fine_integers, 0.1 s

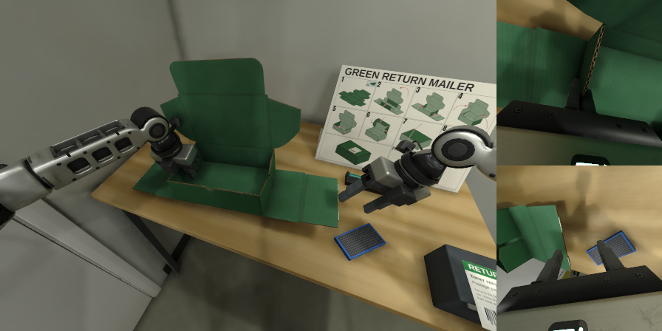R 382 -249 946, 8 40 -91, -14 -90 -41, 65. L 506 180 893, 16 -18 -97, -27 -95 14, 3. Base. Head 1 47. Camera 120 1 1348, 68 1 -73, 2 -100 0
38174,-24916,94610,-27122,2098,-624,6524,50593,17979,89321,29421,-3812,2772,265,0,0,0,178,8193

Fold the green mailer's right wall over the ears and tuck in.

37580,-27065,93429,-26634,3669,-838,6524,50586,17976,89319,29357,-3798,2793,0,-7,-13,-3,179,8190
